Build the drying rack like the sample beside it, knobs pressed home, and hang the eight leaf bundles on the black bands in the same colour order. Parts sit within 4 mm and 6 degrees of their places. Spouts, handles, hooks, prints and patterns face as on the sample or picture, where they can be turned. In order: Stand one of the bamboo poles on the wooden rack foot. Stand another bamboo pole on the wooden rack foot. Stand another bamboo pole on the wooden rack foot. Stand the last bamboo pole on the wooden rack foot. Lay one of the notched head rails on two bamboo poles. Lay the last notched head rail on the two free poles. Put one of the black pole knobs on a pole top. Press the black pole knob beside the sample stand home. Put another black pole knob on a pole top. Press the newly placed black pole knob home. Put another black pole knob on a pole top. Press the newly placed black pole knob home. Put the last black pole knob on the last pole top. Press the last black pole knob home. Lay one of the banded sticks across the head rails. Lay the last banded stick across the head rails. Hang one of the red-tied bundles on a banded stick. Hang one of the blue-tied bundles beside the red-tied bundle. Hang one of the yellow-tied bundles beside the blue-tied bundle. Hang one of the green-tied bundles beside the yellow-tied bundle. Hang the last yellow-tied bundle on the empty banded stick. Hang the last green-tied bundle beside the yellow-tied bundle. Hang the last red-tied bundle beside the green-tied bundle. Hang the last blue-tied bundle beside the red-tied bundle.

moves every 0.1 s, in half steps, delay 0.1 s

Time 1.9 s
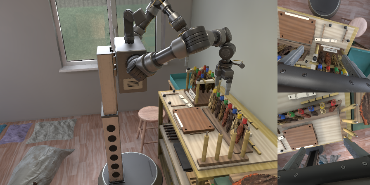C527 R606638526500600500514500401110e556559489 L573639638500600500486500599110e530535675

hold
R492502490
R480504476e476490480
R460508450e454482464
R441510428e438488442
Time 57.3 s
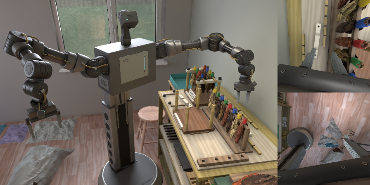C527 R389650453500600500421500438110e355562502 L659685563498598479400498502045e622600624

L526622502500492496500e500564464
L512598500e500560474
L502568498
L498536498
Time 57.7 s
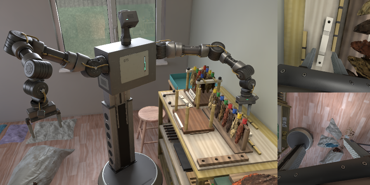C527 R389650453500600500421500438110e355562502 L665709565500598480400499495045e622613616

hold
L500502500500500500500
hold
hold
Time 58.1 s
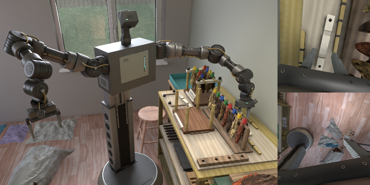C527 R389650453500600500421500438110e355562502 L665713564501598479400500495045e621616615

L498518498
L498534498
L498550498
L500554500
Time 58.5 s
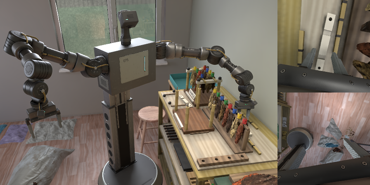C527 R389650453500600500421500438110e355562502 L665717564501598479400500495045e621618614

L500548500
L500534500
L498516498
L500506500
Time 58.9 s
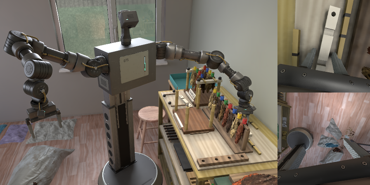C527 R389650453500600500421500438110e355562502 L665726564500598479400499495045e620625610

hold
L500500500500500500460
L500500500500500500460
L500498500500500500460
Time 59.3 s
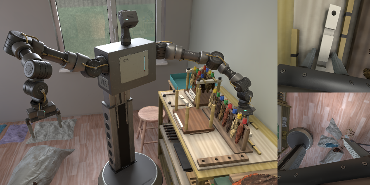C527 R389650453500600500421500438110e355562502 L665727564501598479400500495045e620626610

L500498500500500500461
hold
hold
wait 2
L500478500
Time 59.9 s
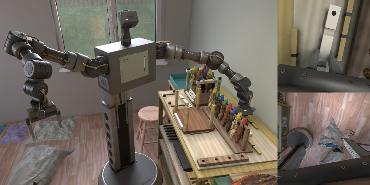C527 R389650453500600500421500438110e355562502 L665727564501598480400500495025e620626610

L500454500
L500418500
L500394500
L500378500
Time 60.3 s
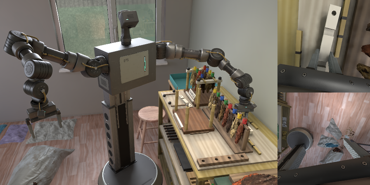C527 R389650453500600500421500438110e355562502 L665718564501598479400500495025e621619613

L500374500500500500500
L496374500500502500500
L490378498500506500500
L466388494500518502500
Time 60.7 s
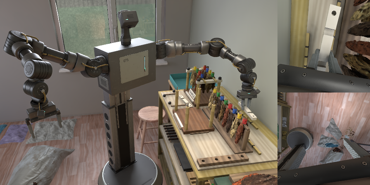C527 R389650453500600500421500438110e355562502 L665692564501598479400500495025e622604620

L440402490502534502500
L412422487502552500500e490444522
L392442483500564500500e490452520
L378464481500572502500
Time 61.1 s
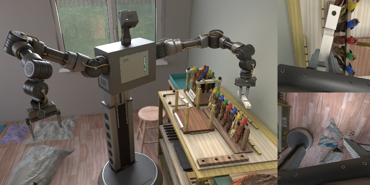C527 R389650453500600500421500438110e355562502 L654672562497598480402501518025e620591625

L372480481500574502500
L370492481502576502500
L372498481502576502500
L370500481500578502500
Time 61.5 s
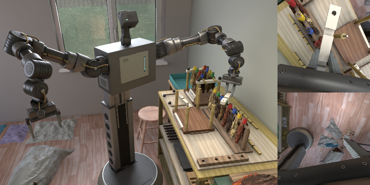C527 R389650453500600500421500438110e355562502 L628666558488598484424501565025e619586627

L372500481500576502500
L382500483500570502500e490478450
L398500487500560502500
L430504491500542502500
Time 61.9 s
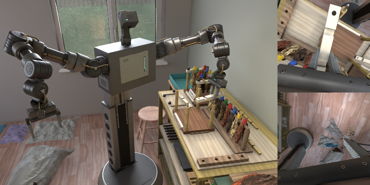C527 R389650453500600500421500438110e355562502 L602666554481598493467500594025e618582619

L460508494500524502500
L484508498500510502500
hold
hold
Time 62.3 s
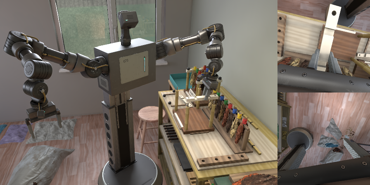C527 R389650453500600500421500438110e355562502 L592667553480598497487500599025e617581613

hold
hold
L498512500500500502500
L498524500
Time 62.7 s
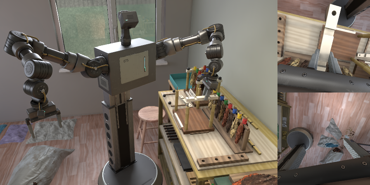C527 R389650453500600500421500438110e355562502 L592667553480598497487500599025e617581613

L500530500
L502526500
L500516500
hold
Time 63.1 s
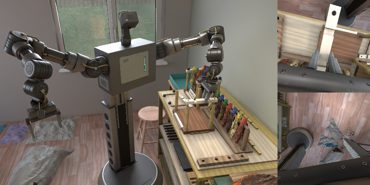C527 R389650453500600500421500438110e355562502 L592673553479598497487500599025e618584612

hold
hold
hold
L500510502
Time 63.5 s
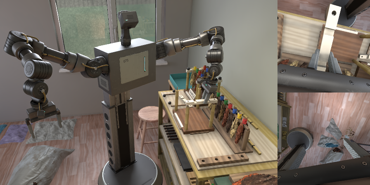C527 R389650453500600500421500438110e355562502 L592673553479598497487500599025e618585612

L500520502
L498524502500498500500
L498522500500498500521
L500514500500498500500
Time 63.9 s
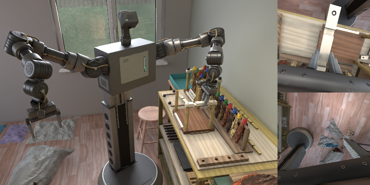C527 R389650453500600500421500438110e355562502 L592677553479598497487500599025e618587612

hold
hold
hold
hold
L500482502
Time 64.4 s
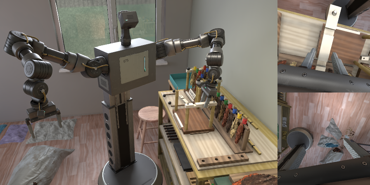C527 R389650453500600500421500438110e355562502 L592678553479598497486500599046e618588611

L500464500
L500442500
L498428500e488454512
L500436500
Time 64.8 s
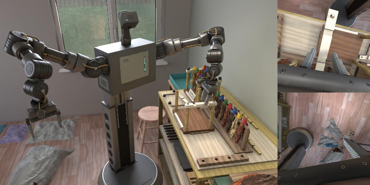C527 R389650453500600500421500438110e355562502 L592672553479598497486500599046e618584613

L500456500
L500478500
hold
hold
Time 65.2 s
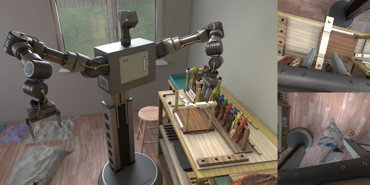C527 R389650453500600500421500438110e355562502 L592662553479598497486500599046e616578615

hold
hold
B500500502
B500500508
B500500518
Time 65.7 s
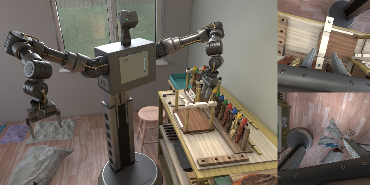C527 R389650453500600500421500438110e355562502 L592662553479598497486500599046e616578615

B500500528
R504498500 L504500502 B500500537
B500500545
L502500502 B500500552
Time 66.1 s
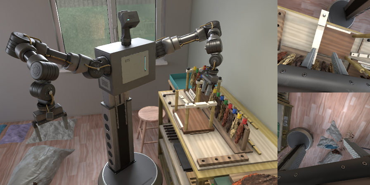C527 R400650447500600500426500432110e363562494 L595662563479598496478500598046e614578626

R502500500 L500500502 B500500559
B500500565
L500500502 B500500570
B500500575
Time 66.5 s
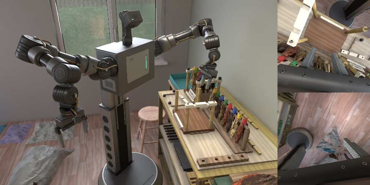C527 R428650438500600500439500421110e383562477 L599662586480598492462500592046e607578652

B500500578
L500500502 B500500581
B500500581
B500500581
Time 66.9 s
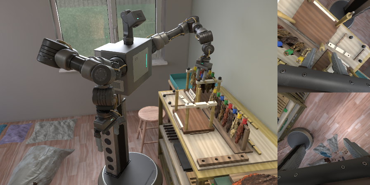C527 R467650434500600500459500409110e414562461 L598662618483598488441500581046e591578684

R500500500 B500500581
B500500579
B500500575
B500500572
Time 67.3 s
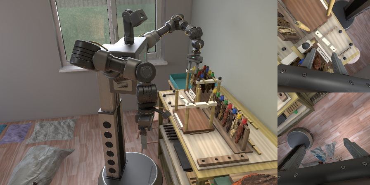C527 R506650439500600500482500402110e448562453 L590662649486598484424500565046e567578711

B500500565
R498500500 B500500558
B500500551
R498500498 B500500544
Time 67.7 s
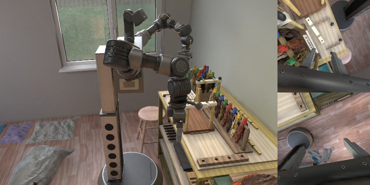C527 R537650451500600500502500400110e478562453 L577662674490598481412500548046e542578729

L500498498 B500500536
B500500527
R498500498 L500500498 B500500518
B500500509
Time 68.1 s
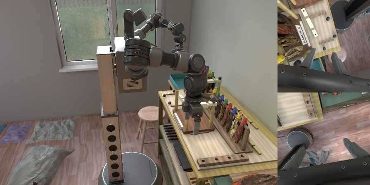C527 R553650460500600500514500401110e494562455 L568662686492598480407500538046e527578737

R496500498 L502500496
hold
hold
hold
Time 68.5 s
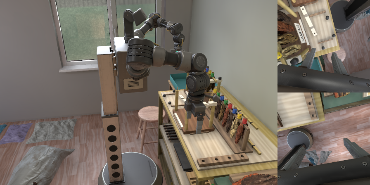C527 R555650461500600500515500401110e496562455 L567662687492598480407500536046e525578738

hold
L508500482498490500500
L516500458494478502500
L529500428490464502500
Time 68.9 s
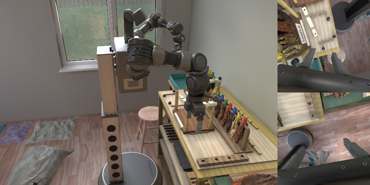C527 R555650461500600500515500401110e496562455 L568662684493597479405500532046e526578737

L537500410488454502500
L541506404488452502500
L537518410488454502500
L533546422488460500500e542536474
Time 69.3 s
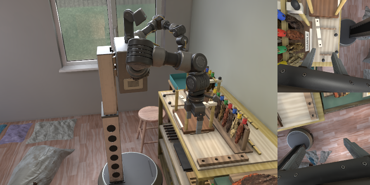C527 R555650461500600500515500401110e496562455 L576663666499595470400500501046e533582732

L528574438490466498500
L520598454492474498500
L516610466494480498500
L510616478496486498500
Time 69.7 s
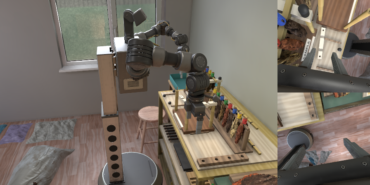C527 R555650461500600500515500401110e496562455 L581679654507593465402499478046e542592727

L506620484498492498500
L502616492500496498500e518578486
L500608496500498498500e514570484
L500582500
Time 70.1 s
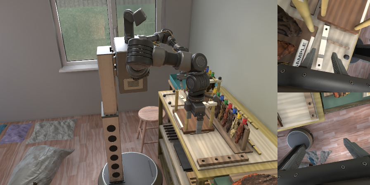C527 R555650461500600500515500401110e496562455 L582703650509593464404499473046e547609724

L498556500
L498526502
L498510502500498500500
hold
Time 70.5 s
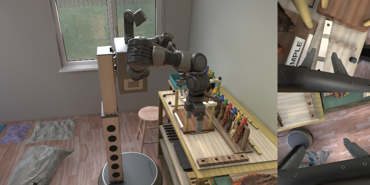C527 R555650461500600500515500401110e496562456 L582713650510593464404500472046e548618722

hold
L500516500
L500532502
L498548502500500498500
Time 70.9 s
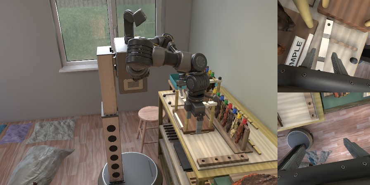C527 R555650461500600500515500401110e496562456 L582715650510593464404499472046e548619722

L500554502500498498500
L500548500
L500534500
L498516500
